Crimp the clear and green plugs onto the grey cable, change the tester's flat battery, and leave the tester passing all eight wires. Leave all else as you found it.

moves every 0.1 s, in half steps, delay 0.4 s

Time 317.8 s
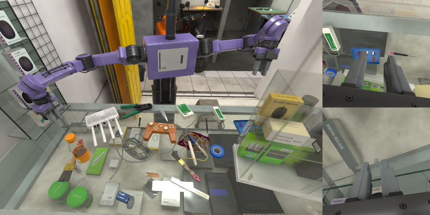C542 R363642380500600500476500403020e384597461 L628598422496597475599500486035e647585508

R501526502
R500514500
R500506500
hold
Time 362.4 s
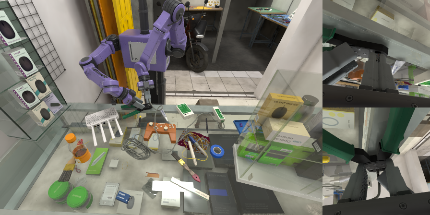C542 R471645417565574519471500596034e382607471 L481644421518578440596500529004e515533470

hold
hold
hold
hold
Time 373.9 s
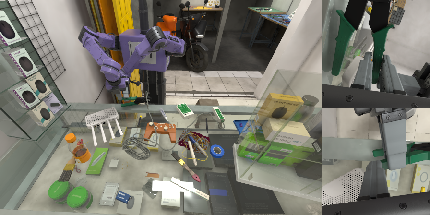C542 R439631417495597523598500519000e395564472 L448635417519523404514403480018e493561453

hold
R499548496e492526492 L501538498509502487500
R498570499 L501548498510502485500e496536485
R498574499 L501550498510502485500e498536484
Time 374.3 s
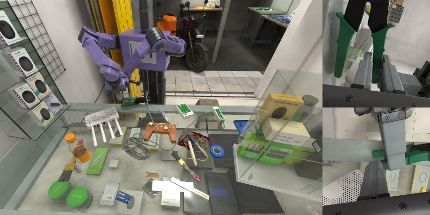C542 R439632417497597524598499519000e395565472 L448635418519521404510402480018e492562453

R498506486502500499510 L496506486504500499500
R498506484502500499505 L496506486506500498500
L496508486506500498500
hold
hold
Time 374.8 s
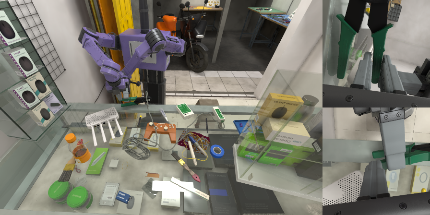C542 R439633418497597523598499519000e394566471 L448636418519519404506402482019e491565452

R502512508500500494500 L501516504507500494500
R503518510504500491500 L502526506513500493500
R501524510 L503532505513502486500
R501534510 L503540505513502480500
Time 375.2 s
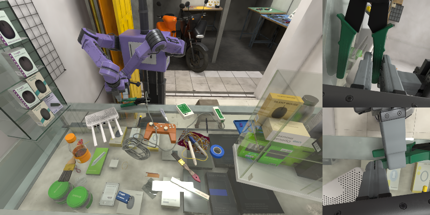C542 R439633416497597523598499519000e394566471 L447636417519520404507402481018e492564452

R502556506 L502550501
R501578504 L504560499517500485500
R497504488502500499500 L497504488504500499500e502498499
L495508483503500497500
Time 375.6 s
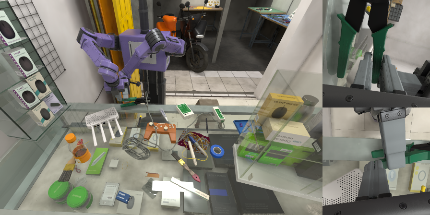C542 R439633417500597523598495518001e392566472 L447636418518520404505402481019e491564453

R494502485502500499500
R494502487
hold
L501508496
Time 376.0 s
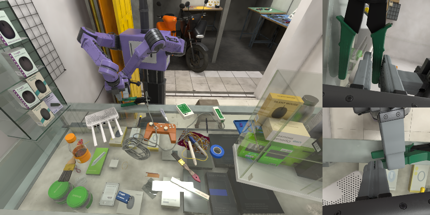C542 R439633417500597522598495518001e392566472 L447636418519518404502402482019e490564453

L502506499
R502506501 L504512501507498496500
R503514505504500499500 L509522504512498499500
R504520507506498498500 L512530507515498496500e509514485
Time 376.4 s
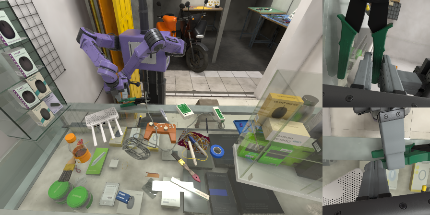C542 R438633416500597523598495518000e392566472 L446636417518519403503402482019e491563453

R502526508 L510534506515500486500e506520484
R499544504 L507544502514500482500e498528486
R498572501 L506558498514500482500e496540485
R498586501 L506566498e497546482
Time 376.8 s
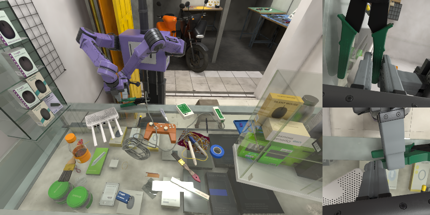C542 R438633416501597523598495518000e392565472 L447636417518520404504402481018e491563453

R496508485502500499500 L496506486504500499500
L496506485
hold
hold
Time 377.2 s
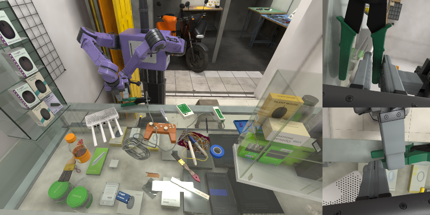C542 R439633418501597523598495519000e392566471 L447636418518518403500402482020e490565452

hold
R503514503501500498500 L505518503505498497500
R504520507501502498500 L505528505510498497500
R502526508 L507534504512498491500
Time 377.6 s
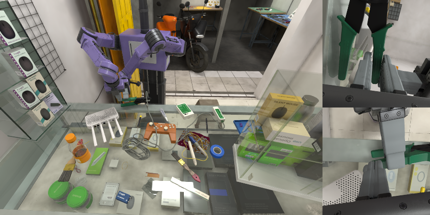C542 R439634416501597524598494518000e393566472 L447636417518520404502402480019e491564453

R500536506 L505542503514500482500e500526485
R499562504504500499500 L504556501516500481500e496538485
R501586502 L506568498e500550477
R496506486502500499500 L496506486504500499500
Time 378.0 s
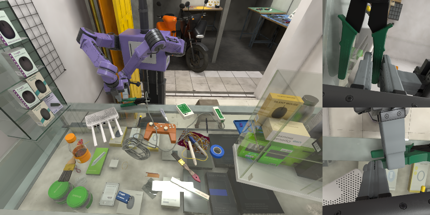C542 R439634416502597523598494518000e392566472 L447636417518520404504402481019e491564453

R496506486
L497506488
hold
hold
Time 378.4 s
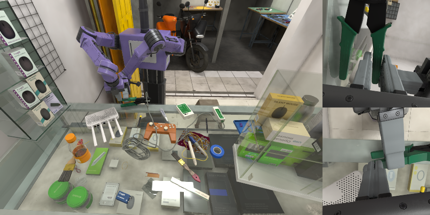C542 R439634417502598522598494517000e392565472 L447636418518518403501402482019e490564453

R503512505502500499500 L503518505508500498500
R504520509504498499500 L506526509514498498500e509512485
R504526509506498498500 L509534510516500492500e507518486
R502536508 L506540507516502483500e503524487
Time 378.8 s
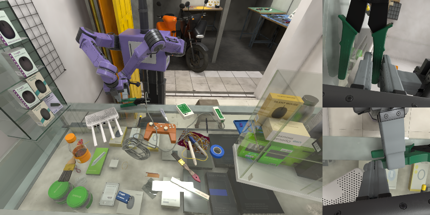C542 R438634416502597523598494517000e392565472 L447636416518518403502402482018e490564453

R501560502 L504554501514502482500e495534489
R500584500 L504566499e497548482
R496506486502500499500 L494504487504500499500
hold
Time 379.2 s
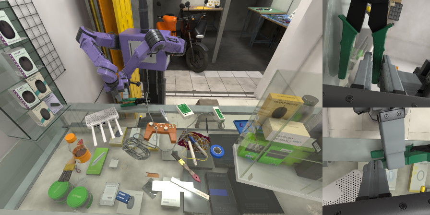C542 R439634417502597523598493518000e392565472 L447636418518520404504402480018e491564452

R497504488502500499500
hold
hold
R499514498499500496500 L501516498505500497500
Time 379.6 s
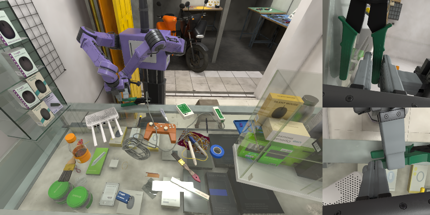C542 R439634417502597523598493518000e392565472 L447637418518520404502402480019e491564452

R501520502501500496500 L504526501510500497500
R501526502 L504532501510500491500e503520487
R498534501 L502538499512502482500e499526488
R498560501 L502552499512502482500e494536487
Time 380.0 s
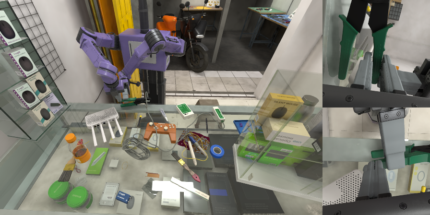C542 R439634416502597524598493518000e392565472 L447636417518520404502402480018e491564453

R498584501 L501564498e497546482
R497504488502500499500 L496506486504500499500
R495502483 L495504483504500501500
hold
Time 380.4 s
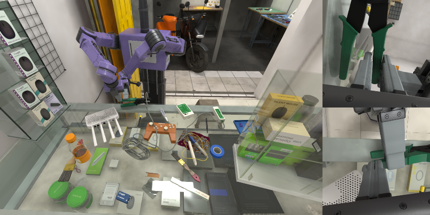C542 R439634416504597523598492518000e392565472 L447637417518519404502402481019e491564452

hold
hold
R502510508501500498500 L504512507506498498500
R502516514505502497500 L507522513512496499500
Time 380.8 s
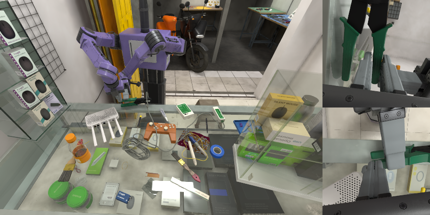C542 R439635417504597523598492518000e392565472 L447637417518519404500402481018e491565452

R502520514 L507526511513498494500
R500522506 L505528505511500493500e500516492
L504530501510500491500e501520489
L504528499511498493500
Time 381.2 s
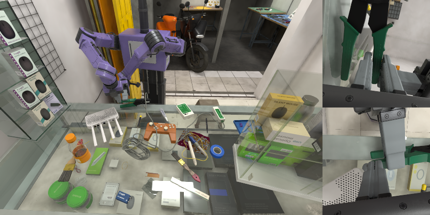C542 R438635415504597523598491518000e392565472 L446637416518519404501402481018e491564452

R499510498503498503500 L505518497509496504500
R501496496502496508500 L505506495508494514500
R503482495500496515500 L507496494506492523500
R505468495497496519500 L507486494502490531500
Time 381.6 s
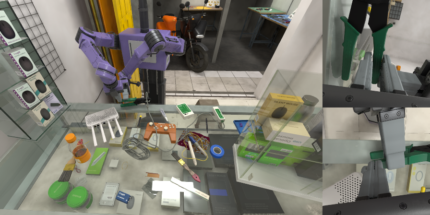C542 R439635417506597524598490516000e391565472 L447637418518520404500402480018e491565452

R507464496497494521500 L507484496497490530500e512484499
R507468496497494519500 L507488496498492525500
R505480495497496513500 L505496497
hold
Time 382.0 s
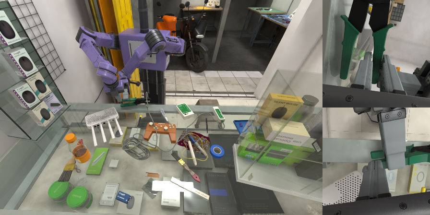C542 R439634416502597524598493518000e393564472 L447636417518523404506403478018e492563452

hold
L502510499
hold
hold
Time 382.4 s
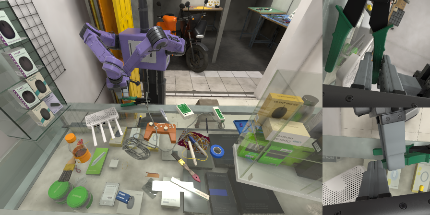C542 R440628416489597522598506521000e400560472 L448632417519523405523405481018e494560452

hold
hold
R499504496
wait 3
R506476498499498511500e526498505 L508502498502494514500e513502501
R510450497497496521500e548488508 L511496495503492526500e522496498
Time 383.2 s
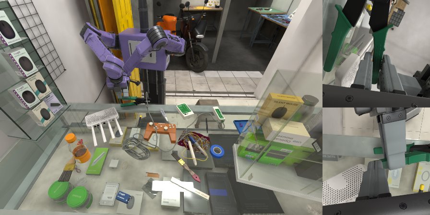C542 R440628416489597522598506521000e400560472 L448632417519523405523405481018e494560452

R505436495496494526500 L514496490510490530500e543496484
R492442492496494524500 L514500482522492527500e553500474
R463464487495496520500 L510510477534494518500e570512461
R440478483493496514500 L507516471540498512500
R425488481493498512500 L504520470544500509500
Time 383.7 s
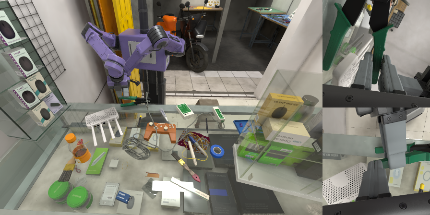C542 R440624415484596521597512522000e404559473 L449631416519524405529406482018e496559452

R422488479494498510500 L504522470544500509500
R423490481494498510500 L505526472544500509500
R423490481494498508500 L507528473544500509500e561540472
R423492481492498508500 L505530474542500510500e555542475
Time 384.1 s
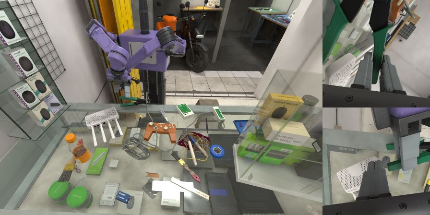C542 R436616414471594517594525524000e407556475 L451631413519542411542415469018e508560447

R426492480494498508500 L506530476541500508500e546542480
R449494487496498507500 L505530478541500508500
L505532478542500510500
L505532480540500510500
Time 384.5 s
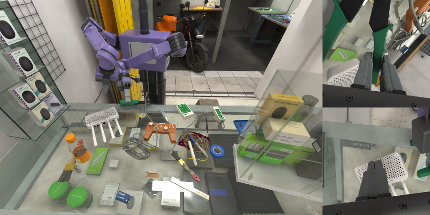C542 R422614410465593513592531524000e401554476 L451634408516565426547429447018e520565441

L506532482540500510500
L504532484539500508500e518544489
L502534485541500508500e512544491
L503534487542500510500
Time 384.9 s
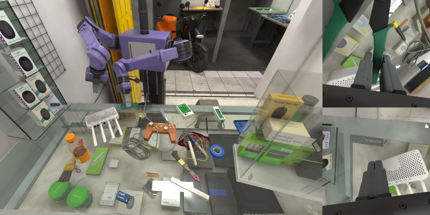C542 R412613408461592509590535524000e397554478 L452638404512584447550448430018e527572438

L501534489540500510500
L502536491540500510500
L500536494537500509500
L501526496524500506500
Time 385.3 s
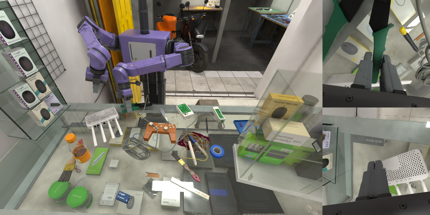C542 R412613408461592509590536524000e397553478 L453644401507596474553474419018e530581436

hold
hold
hold
hold
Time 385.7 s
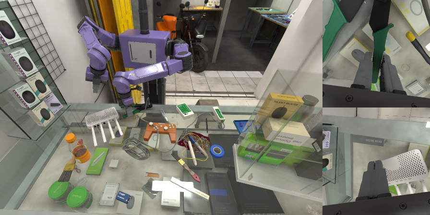C542 R412613408461592509590536524000e397553478 L453650400502600498554497416018e529585435

L500512500501500502520
hold
hold
hold
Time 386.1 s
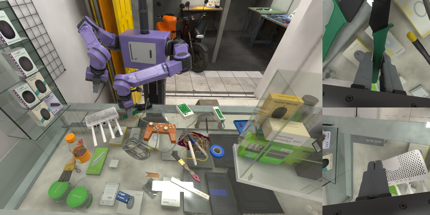C542 R412613408461592509590536524000e397553478 L453650400501600501553500415018e528586435

hold
hold
L501470498e500490500
L501436498e503472503
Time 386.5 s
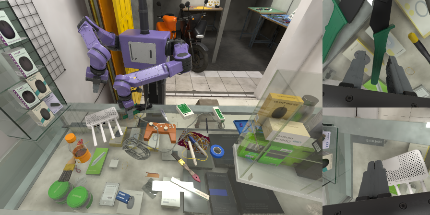C542 R412612408461592509590536524000e397553478 L453651400500600501553501415038e529587435

L504410499500504500500e508460506
L510412506500510500500e510460506
L518416514499518498500e519464508
L527420516500526500500
L536426517500534500500
L540434518500540500500
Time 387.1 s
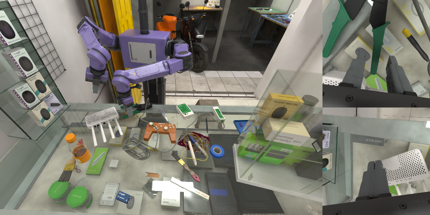C542 R412613407461592509590536524000e397553478 L453642399500600501553501415038e529583435

L546442519499542498500
L550450518499542498540e546490509
L555462514500542500540e550500508
L560472509500542500538e552504509
